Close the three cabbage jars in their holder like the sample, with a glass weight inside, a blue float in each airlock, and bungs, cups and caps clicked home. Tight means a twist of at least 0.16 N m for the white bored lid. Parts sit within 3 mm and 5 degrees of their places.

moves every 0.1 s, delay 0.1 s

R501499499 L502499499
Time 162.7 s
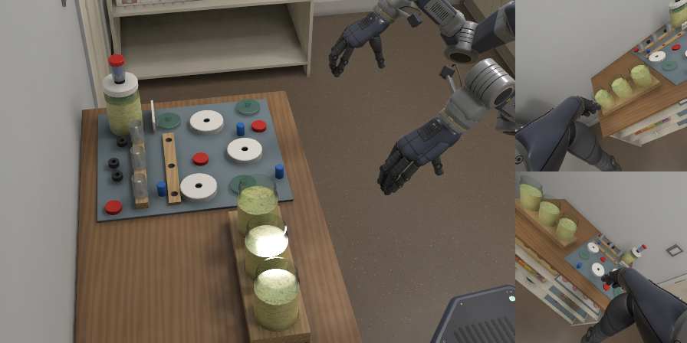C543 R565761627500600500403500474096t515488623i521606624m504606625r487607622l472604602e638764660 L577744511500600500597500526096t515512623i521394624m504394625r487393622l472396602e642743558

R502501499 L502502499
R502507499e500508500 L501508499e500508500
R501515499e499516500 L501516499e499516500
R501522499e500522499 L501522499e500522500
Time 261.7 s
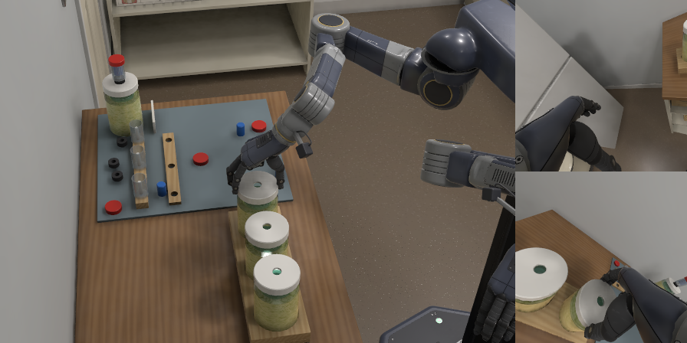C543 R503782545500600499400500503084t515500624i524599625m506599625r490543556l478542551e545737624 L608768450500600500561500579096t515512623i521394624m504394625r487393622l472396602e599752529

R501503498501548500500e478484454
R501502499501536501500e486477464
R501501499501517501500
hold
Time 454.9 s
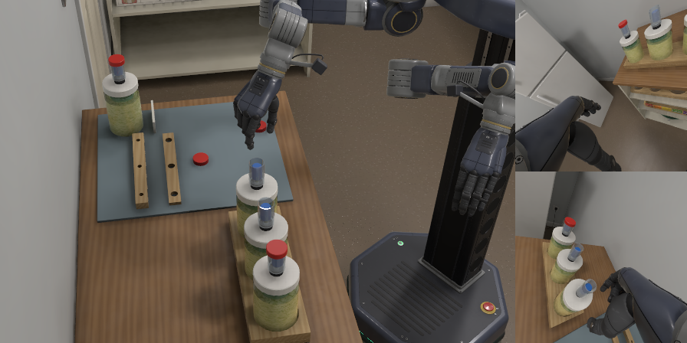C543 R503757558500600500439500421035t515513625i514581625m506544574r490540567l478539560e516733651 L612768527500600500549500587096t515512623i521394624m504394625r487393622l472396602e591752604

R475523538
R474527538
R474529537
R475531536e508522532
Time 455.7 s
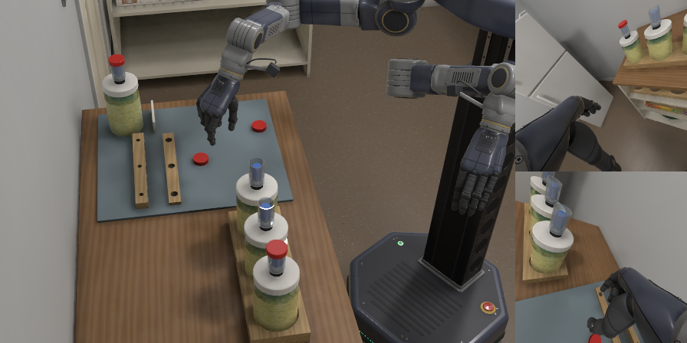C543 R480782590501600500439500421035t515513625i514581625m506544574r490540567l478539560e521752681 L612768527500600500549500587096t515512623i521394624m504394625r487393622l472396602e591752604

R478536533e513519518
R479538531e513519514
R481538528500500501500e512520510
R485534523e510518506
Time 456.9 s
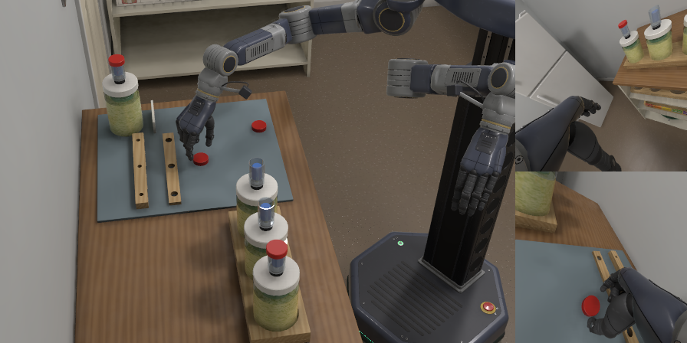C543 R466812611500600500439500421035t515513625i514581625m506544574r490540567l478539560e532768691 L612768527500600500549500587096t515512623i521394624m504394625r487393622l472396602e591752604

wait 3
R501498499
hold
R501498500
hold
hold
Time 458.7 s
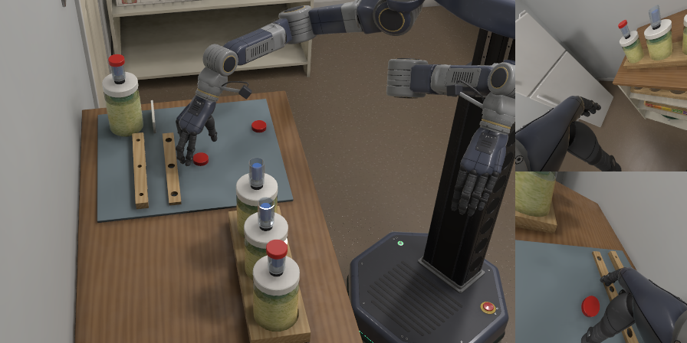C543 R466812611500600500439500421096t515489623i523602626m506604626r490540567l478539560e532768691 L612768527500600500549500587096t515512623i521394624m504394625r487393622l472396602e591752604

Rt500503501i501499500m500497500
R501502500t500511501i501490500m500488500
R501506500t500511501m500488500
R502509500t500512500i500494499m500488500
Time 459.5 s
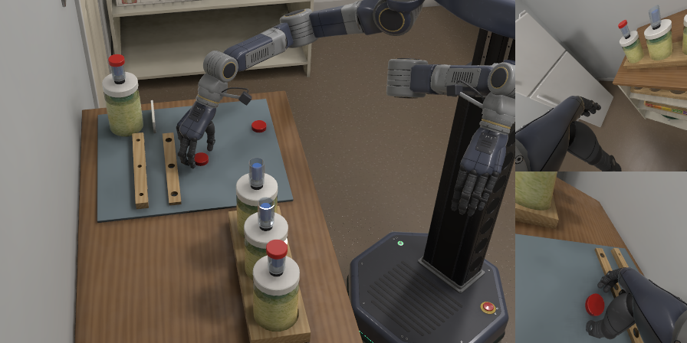C543 R466817611500600500439500421059t515510625i524584626m506583625r490540567l478539560e532771690 L612768527500600500549500587096t515512623i521394624m504394625r487393622l472396602e591752604

Rt500501500i500500499m500499500r500500499l501500499
Rt500505500i500499500m500496500r500500497l501500498
Rt500499500m500499500r500500499l501500500
Rt500504499i500496500m500497499l500500499
Rt500500499i500499500m500501500r500500501l500500501
R502499500t500503500i500497500m500497500r500500501
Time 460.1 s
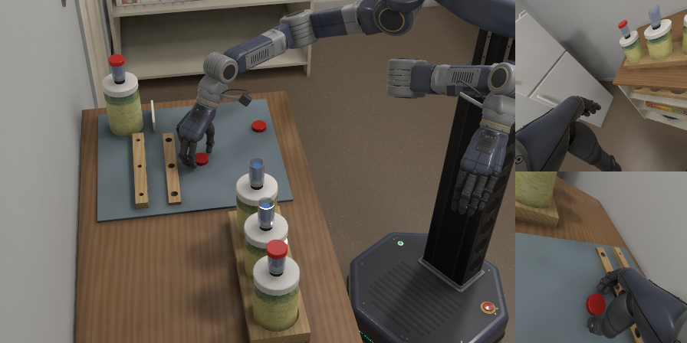C543 R465818611500600500439500421050t515514624i524579625m506579625r490540565l479539559e533771690 L612768527500600500549500587096t515512623i521394624m504394625r487393622l472396602e591752604

R502500500t500504500i500495500m500496500
R502501500m500495500
Rt500504500i500495500m500495500
Rt500504500i500495500m500496500
R501499500i500495500m501495500
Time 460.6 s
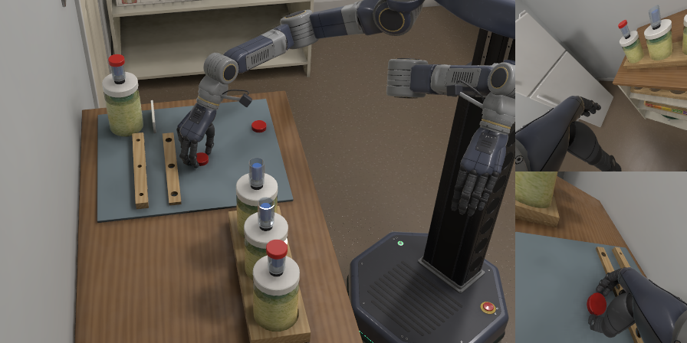C543 R466818611500600500439500421041t515518624i524574625m506574625r490540566l479539560e533772690 L612768527500600500549500587096t515512623i521394624m504394625r487393622l472396602e591752604

Rt500503500i500495500m501495500
Rt500499500i500500499m500498500
Rt500507499i499497499m500498499r500500499l500500499
Rt501516497i499493498m499495498r500500497l500500497
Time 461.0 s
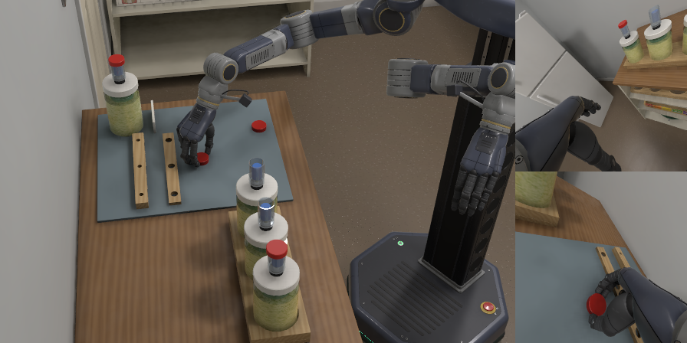C543 R466818611500600500439500421037t515518624i524570625m507570625r490540566l479539560e533772690 L612768527500600500549500587096t515512623i521394624m504394625r487393622l472396602e591752604

Rt502523495i499490498m500491497
R502494500i499490498r500500497l501500497
R502488499i499488498m500490497r500500497l501501498
R503479496r500500497l501501498
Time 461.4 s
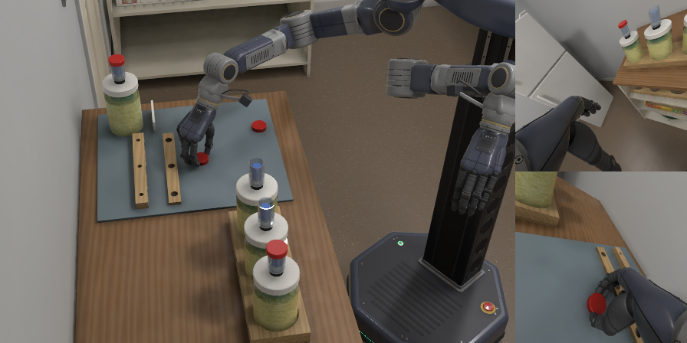C543 R466818611500600500439500421034t515522624i524570625m506570625r490540563l479539557e533771690 L612768527500600500549500587096t515512623i521394624m504394625r487393622l472396602e591752604

R505470492i498488497r500500497l500500498e491484499
R508462485r500500497l500500498e487479496
R511458478e485478491
R513457471t502521495r500501498l500501498e484477485
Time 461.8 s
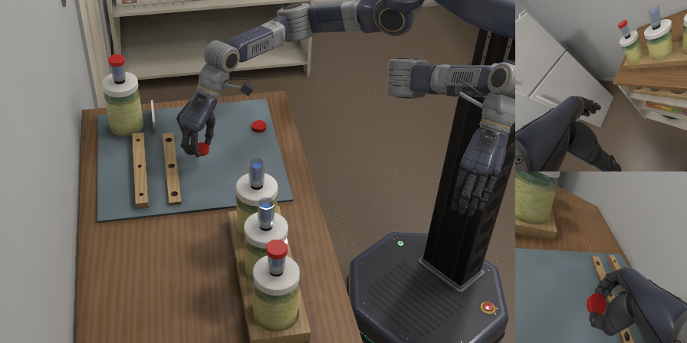C543 R467806608500600500439500421033t515521624i524569625m506570625r490540559l479540554e529765690 L612768527500600500549500587096t515512623i521394624m504394625r487393622l472396602e591752604

R515458468
R516461465
R517464463r499501499l500501499
R518466461e486476472
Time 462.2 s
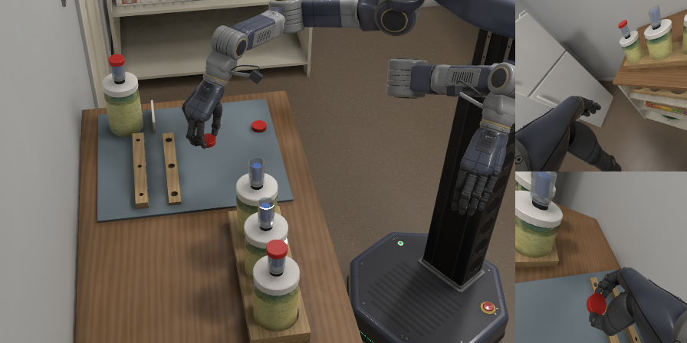C543 R473788594500600500439500421033t515521624i524569625m506570625r490541557l479541552e523755682 L612768527500600500549500587096t515512623i521394624m504394625r487393622l472396602e591752604

R518467460
R519469459r500502499
R520471458
R520473458e495479462
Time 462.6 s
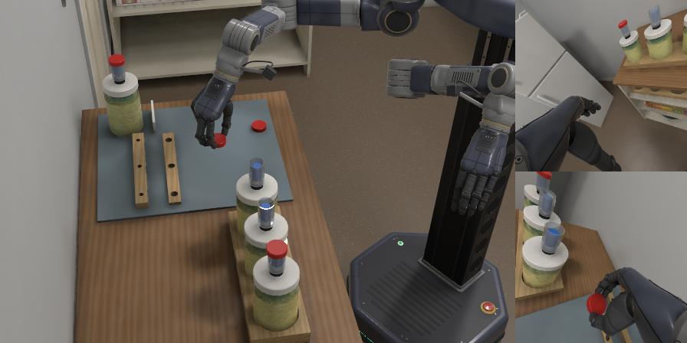C543 R480773576500600500439500421033t515521624i524569625m506570625r490542556l478542551e517746669 L612768527500600500549500587096t515512623i521394624m504394625r487393622l472396602e591752604

R520473457e497477460
R520475456e501479459
R521477455e504481456
R521479455e508483455
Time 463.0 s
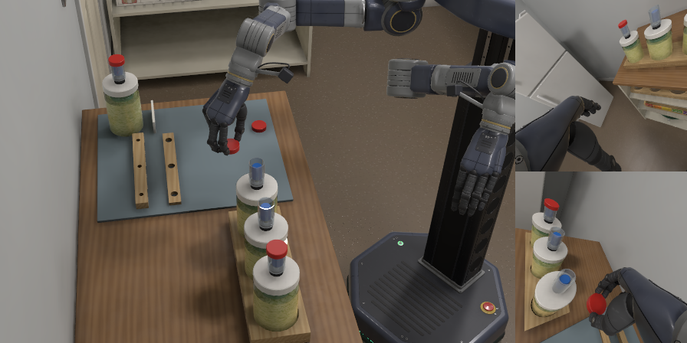C543 R489762557500600500439500421033t515521624i524569625m506570625r490543556l478542551e516736652 L612768527500600500549500587096t515512623i521394624m504394625r487393622l472396602e591752604

R521481454e511484454
R522484453e515485452
R522486453e520486452
R522493454e524491452
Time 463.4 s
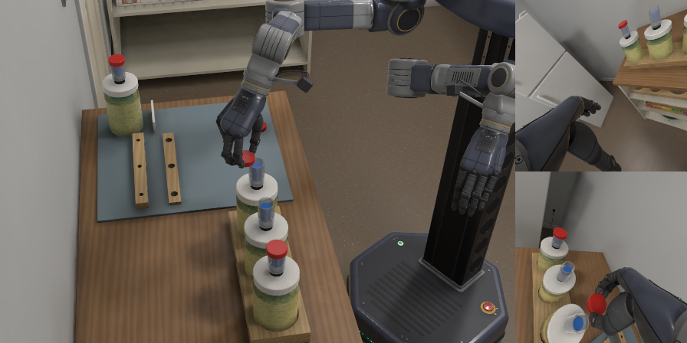C543 R497754536500600500439500421033t515521624i524569625m506570625r490543556l478542551e521728631 L612768527500600500549500587096t515512623i521394624m504394625r487393622l472396602e591752604

R521497456e526494454
R516506465e522499464
R512514476e515505476
R506514488e507506488
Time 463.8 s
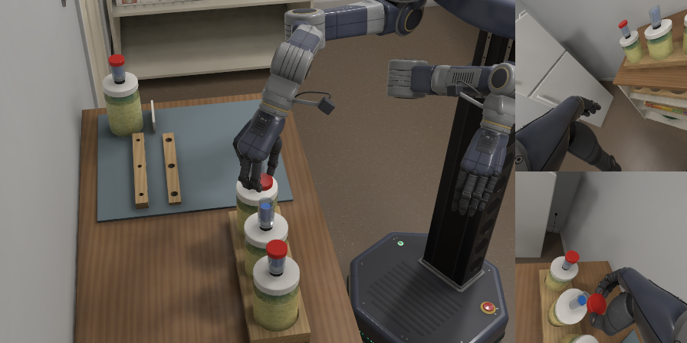C543 R506753517500600500439501421033t515521624i524569625m506570625r490543556l478542551e532725613 L612768527500600500549500587096t515512623i521394624m504394625r487393622l472396602e591752604

R502510496
R501506501
R501503501
hold
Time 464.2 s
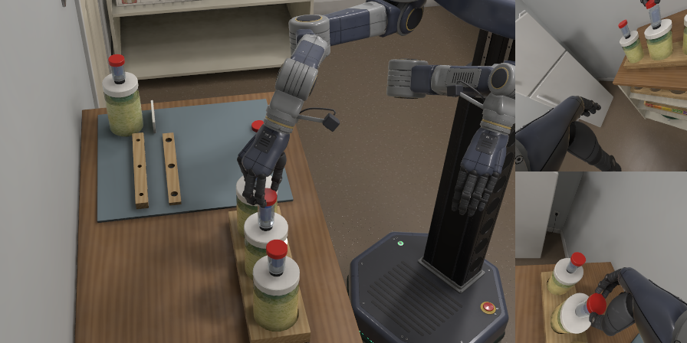C543 R507758514500600500439500421033t515521624i524569625m506570625r490543556l478542551e533728610 L612768527500600500549500587096t515512623i521394624m504394625r487393622l472396602e591752604

hold
R502499501
hold
hold
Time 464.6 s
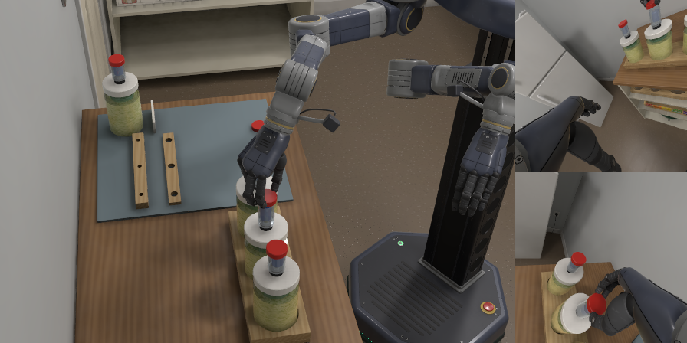C543 R507759514500600500439500421033t515521624i524569625m506570625r490543556l478542551e533728610 L612768527500600500549500587096t515512623i521394624m504394625r487393622l472396602e591752604

R501502501499500500500
R501505501498500501500
R501506501
R500506501
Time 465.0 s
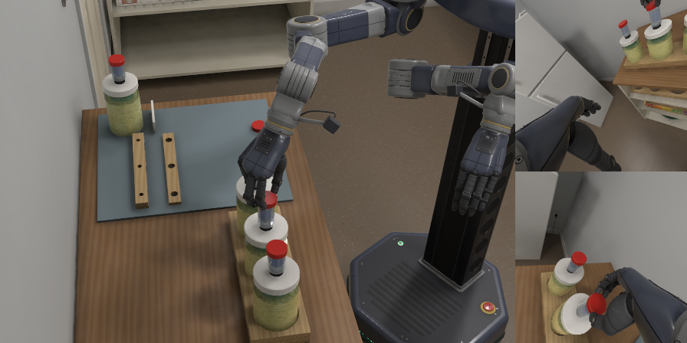C543 R507760514499600498439498421033t515521624i524569625m506570625r490543556l478542551e532729612 L612768527500600500549500587096t515512623i521394624m504394625r487393622l472396602e591752604

R501506501
R501506501
R501505501
R501503501
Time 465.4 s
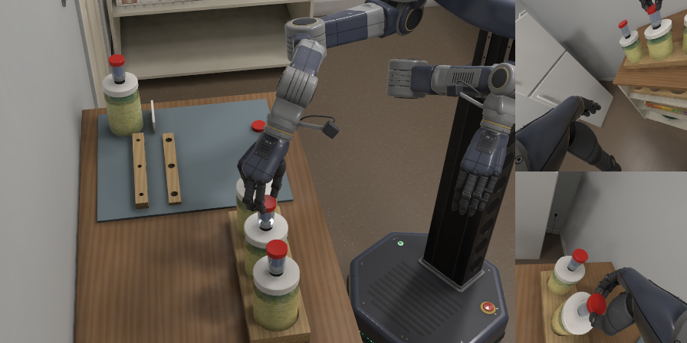C543 R507763514499600498439498421033t515521624i524569625m506570625r490543556l478542551e531731612 L612768527500600500549500587096t515512623i521394624m504394625r487393622l472396602e591752604

R502502501
hold
hold
R501501500t501517496i499491498m500493498
R501499500t501507499i499497499m500497499
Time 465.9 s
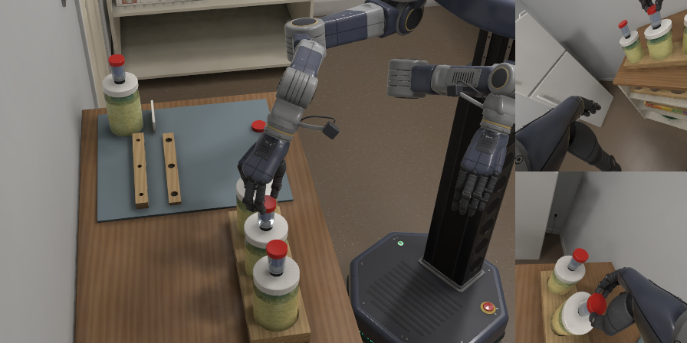C543 R507763514499600498439498421033t515521624i524569625m506570625r490543556l478542551e531731612 L612768527500600500549500587096t515512623i521394624m504394625r487393622l472396602e591752604

Rt500499500i500501500m500501500
Rt500498500i500502500m500502500
Rt500497500i500503500m500503500
R502499501t500497500i500504500m500504500
R502496501t500493500i500509500m500509500r500500503l500499503
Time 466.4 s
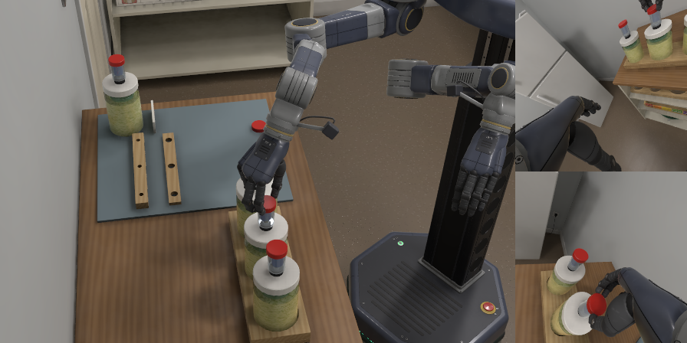C543 R507763514499600498439498421039t515518624i524572625m506572625r490543556l478542551e531731612 L612768527500600500549500587096t515512623i521394624m504394625r487393622l472396602e591752604

R501492502t500495500r500499504
R504488504t500497500r500498507l501498506
R507488508r500499504
R512493515501500499500r500500503l500500503
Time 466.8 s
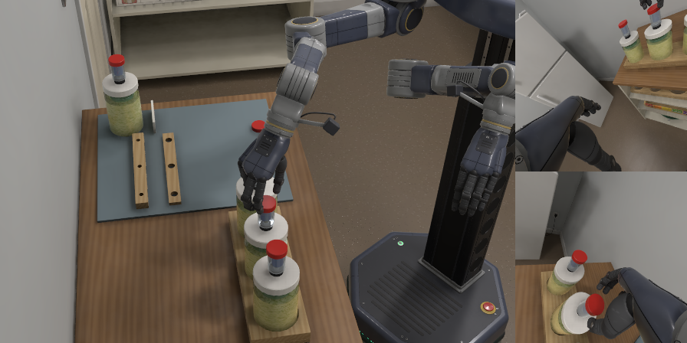C543 R507760514499600498439498421053t515513624i524580625m506581625r490542561l478540555e531730612 L612768527500600500549500587096t515512623i521394624m504394625r487393622l472396602e591752604

R514499520502500499500r500500502l500500502
R510505514
R505508505r500500502e497502505
R502508501r500499501l500500501
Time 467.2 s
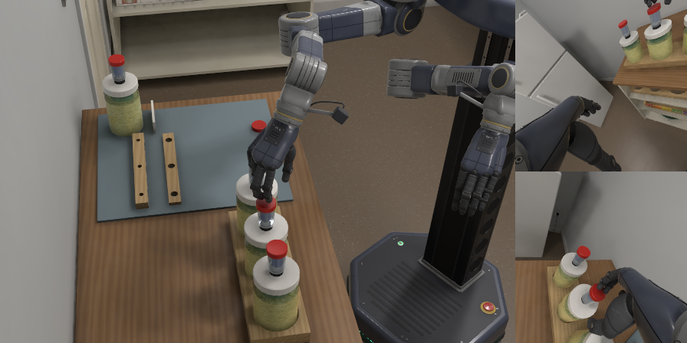C543 R512760521500600499439499421054t515512624i524580625m506581625r490541564l478539559e528730618 L612768527500600500549500587096t515512623i521394624m504394625r487393622l472396602e591752604

R501506500r500499501
R501507500r500499501
hold
R501508500i499501500m501500501
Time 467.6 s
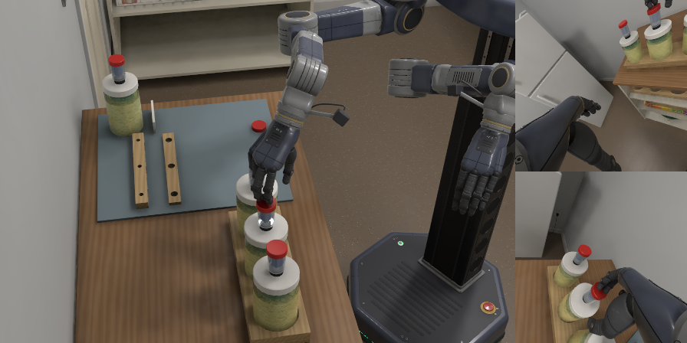C543 R512761521499600499439498421053t515512624i524580625m506581625r490540566l478539560e527730619 L612768527500600500549500587096t515512623i521394624m504394625r487393622l472396602e591752604

R501509500
R501509501
R501510501m501501502
hold
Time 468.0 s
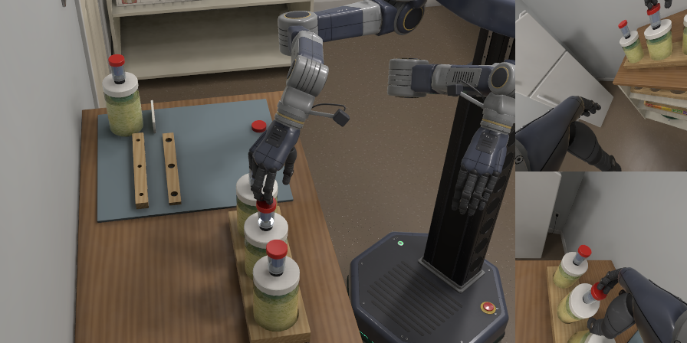C543 R512761521499600498439497421053t515512624i524580625m506580624r490540566l478539560e527731619 L612768527500600500549500587096t515512623i521394624m504394625r487393622l472396602e591752604

R501511501i500502501
hold
Rm501502502
hold
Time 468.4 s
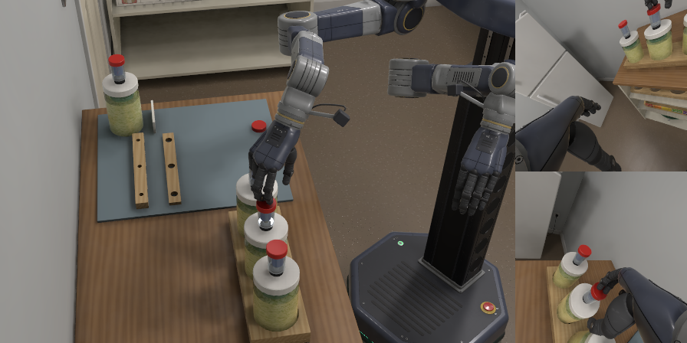C543 R512761521498600497439497421053t515512624i524580625m506580625r490540566l478539560e527731619 L612768527500600500549500587096t515512623i521394624m504394625r487393622l472396602e591752604

Ri499503500
R501510500
R501506500m502502502
R501501500
R501496500
R502491501i501499500m501503501
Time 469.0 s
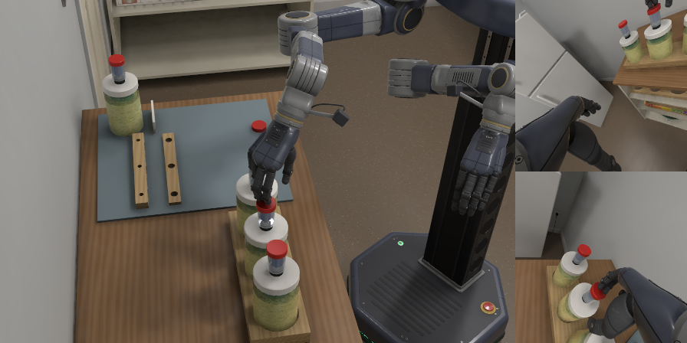C543 R512761521499600499439499421054t515512624i523583626m507580626r490540566l478539560e527731619 L612768527500600500549500587096t515512623i521394624m504394625r487393622l472396602e591752604

R502484504
R502481509501498500500m499500499
R501483521500496500500i500499500m499499499
R499488533500494500500e485498530
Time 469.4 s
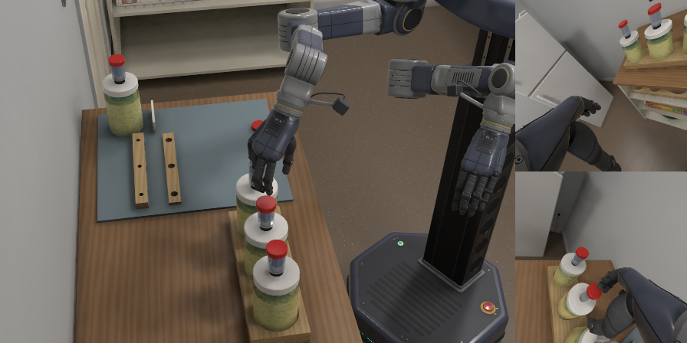C543 R512755523500600500441500419055t515512624i524582626m507582626r490540566l478539560e527728619 L612768527500600500549500587096t515512623i521394624m504394625r487393622l472396602e591752604

R497495543500493499500m499499499e482502540
R497502549500491499500
R497507552500490500500
R497510552501491500500
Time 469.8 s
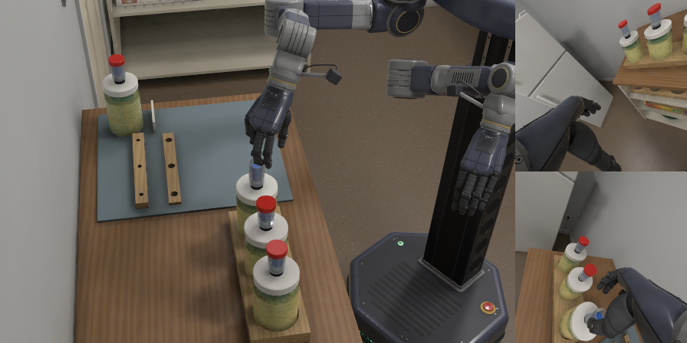C543 R511753542500600499451499413054t515512624i524581626m506581625r490540566l478539560e520729636 L612768527500600500549500587096t515512623i521394624m504394625r487393622l472396602e591752604

R498513550501491499500e493518547
R499515549500491499500e496519549
R498517549500491500500
R498518549501491500500
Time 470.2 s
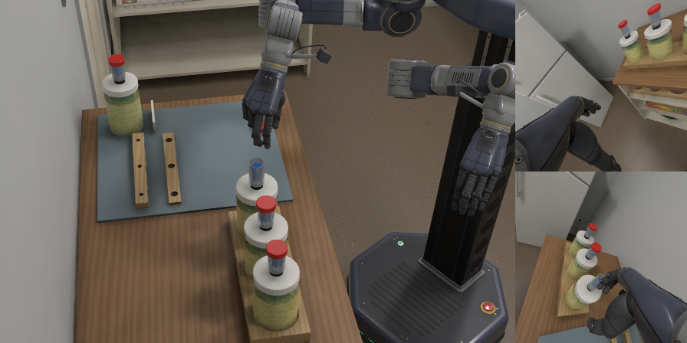C543 R509759565500600499463499407054t515512624i524581626m506581625r490540566l478539560e516738659 L612768527500600500549500587096t515512623i521394624m504394625r487393622l472396602e591752604

R498518549501491499500
R498519548500491499500
R498520547500491500500e517524540
R498521547501491500500e520522539
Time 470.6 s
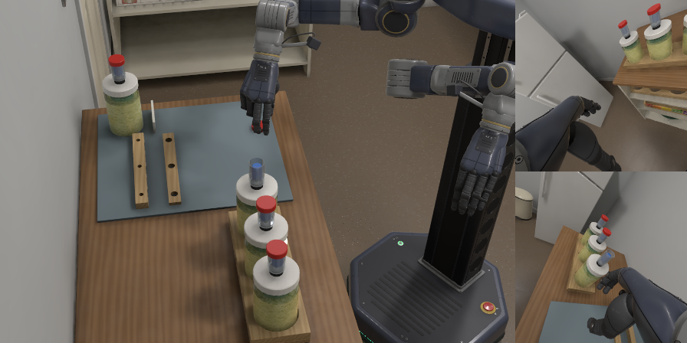C543 R508768586500600499476499403054t515512624i524581626m506581625r490540566l478539560e520750679 L612768527500600500549500587096t515512623i521394624m504394625r487393622l472396602e591752604

R498522546501492500500e523523536
R499523545501492500500e525524532 L502500500
R499524545501491500500e527523529
R498525545501491500500
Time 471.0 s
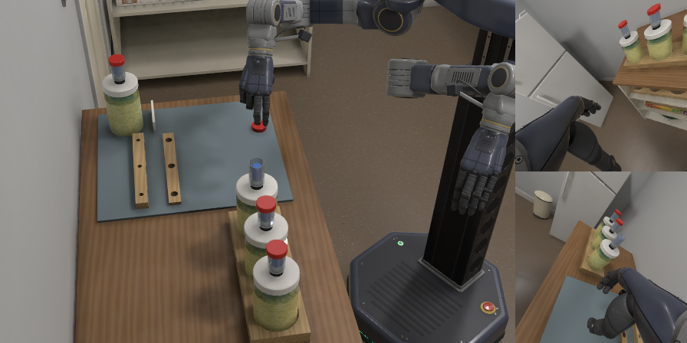C543 R506778607499600500489500401054t515512624i524581626m506581625r490540566l478539560e531760695 L612768527500600500549500587096t515512623i521394624m504394625r487393622l472396602e591752604

R498526544501492499500
R498527543500492499500
R498528542500492500500
R499530541501493500500e527514514
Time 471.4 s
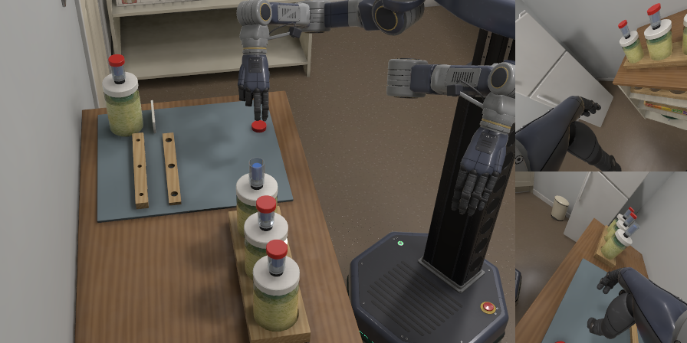C543 R505790626500600499501499400054t515512624i524581626m506581625r490540566l478539560e544770705 L612768527500600500549500587096t515512623i521394624m504394625r487393622l472396602e591752604

R499532537501493500500e524512511
R499532533500494500500e521512507
R499530524501496500500
R500525516501497501500
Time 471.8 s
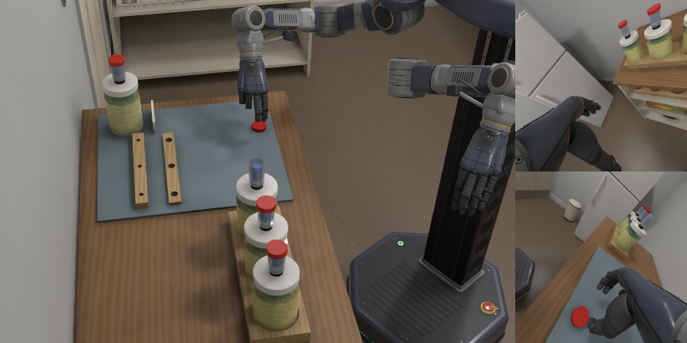C543 R504804642501600499511499401054t515512624i524581626m506581625r490540566l478539560e555777710 L612768527500600500549500587096t515512623i521394624m504394625r487393622l472396602e591752604

R501517508
R501510503
R501504501
R501501500
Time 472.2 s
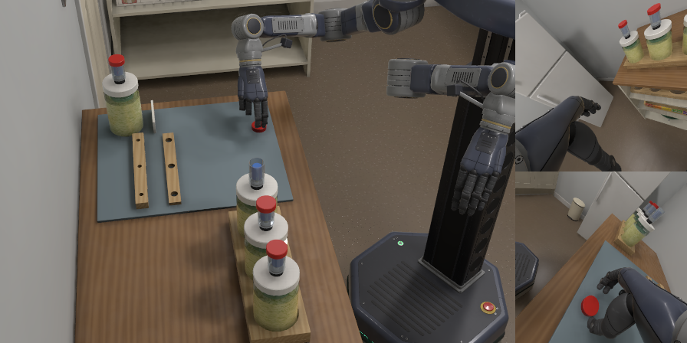C543 R504812645500600500513500401054t515512624i524581626m506581625r490540566l478539560e559781710 L612768527500600500549500587096t515512623i521394624m504394625r487393622l472396602e591752604

hold
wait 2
R502503500
R502508500
R501510500
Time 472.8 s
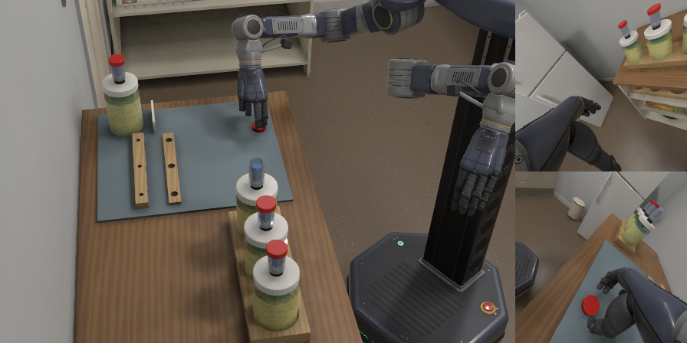C543 R504812645500600500513500401054t515512624i524581626m506581625r490540566l478539560e559781709 L612768527500600500549500587096t515512623i521394624m504394625r487393622l472396602e591752604

R501510499
R501508499
R501505500
hold
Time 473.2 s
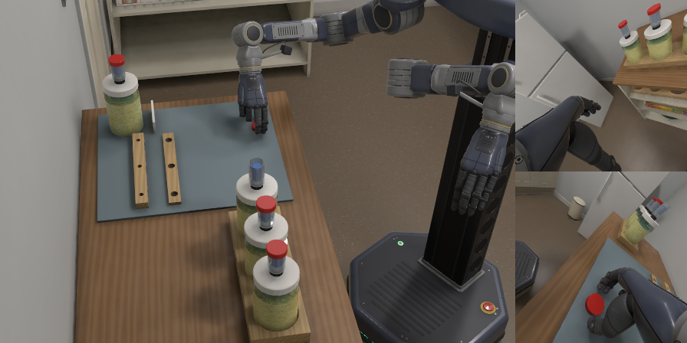C543 R504817645500600500513500401054t515512624i524581626m506581625r490540566l478539560e560783708 L612768527500600500549500587096t515512623i521394624m504394625r487393622l472396602e591752604

R502500500
R502500500
hold
hold
